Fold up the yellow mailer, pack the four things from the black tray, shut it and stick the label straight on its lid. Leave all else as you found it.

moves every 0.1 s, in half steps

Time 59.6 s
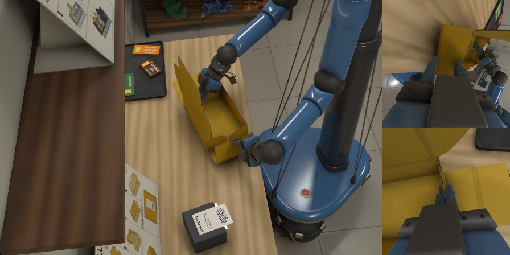C551 R473890592445580476462502593006e562820657 L511874522461571559473430566044e586819545

L474472561
L473482563
L470492565500500500500
R497512503 L471508564493500496500
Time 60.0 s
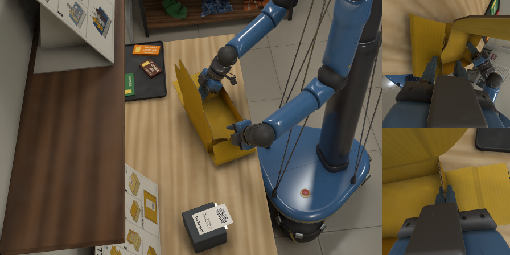C551 R473890592445580477462500593006e562820656 L507870534461571559473430566045e590820551

L474520556484500493500
L475524534476498493500
L478522514472496495500
L480516503469496495500
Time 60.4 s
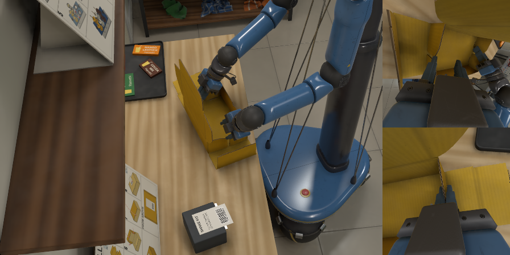C551 R473890592445580478463500593006e562820656 L501875543464583542469447579044e592820554

L486514500467496493500
L489514500467496496500
L490514499467496499500
L491518497467496499500
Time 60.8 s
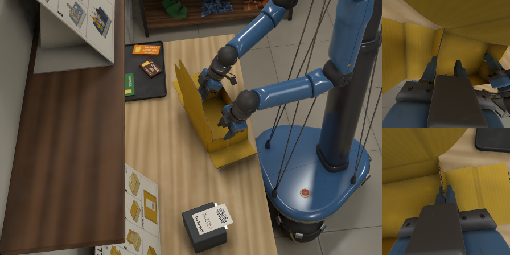C551 R473890592445580478463500593006e562820656 L499877543466592518465469588044e595821556

L491522497467496502500
L491530497468496508500
L490538499469496509500
L490540499472496512500
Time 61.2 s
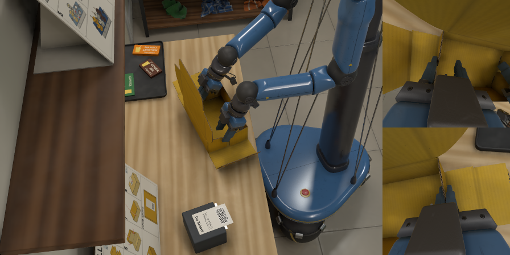C551 R473890592445580477462500593006e562820656 L497882542460592494463490592045e598821556

L494536497475498514500
L499526499486500509500
hold
hold
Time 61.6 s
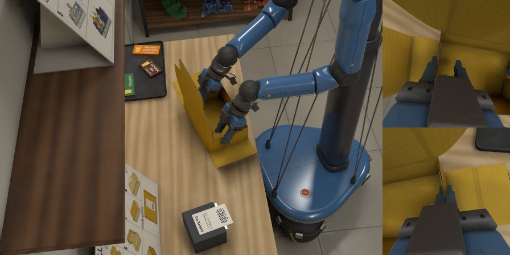C551 R473890592445580477462500593006e562820656 L496884542454588485463497593045e601820556

hold
L513474501515498490500
L521438498529500484500
L520436486532502490500
